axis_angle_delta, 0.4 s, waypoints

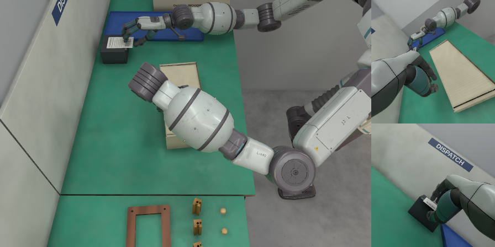R 921 -231 885, 72 10 -69, 65 24 72, 37, tips 21 29 153, 30 87 154, 6 87 154. L 765 207 966, -2 1 -100, -12 99 2, 13, tips 21 -42 153, 30 -75 155, 6 -75 154. Base. Camera 673 900 1790, 0 -59 -80, -100 0 0

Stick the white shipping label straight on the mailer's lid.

right position: 0.4 0.0 -0.1; rotation: -0.72 0.56 -0.40 0.1; gripper: 3.3; thumb: 0.0 0.4 0.0; index: 0.0 -0.2 0.0; middle: 0.0 -0.3 0.0
left position: 0.0 0.0 0.0; thumb: 0.0 0.0 0.0; index: 0.0 0.0 0.0; middle: 0.0 0.0 0.0
base: 0.0 0.0 0.0
